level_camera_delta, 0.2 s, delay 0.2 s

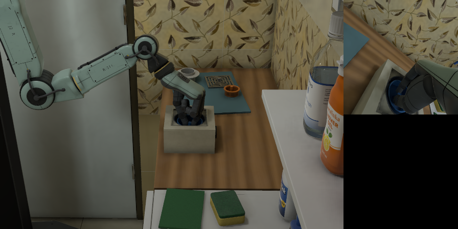R 50 741 1316, 1 99 -13, 97 -4 -23, 0, tips 21 43 148, 23 68 150, 7 49 76, -14 48 69. Camera 809, 0 48 88, 100 1 0

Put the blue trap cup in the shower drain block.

R500510500500500501500t503514496i501486495m500500500r500500500
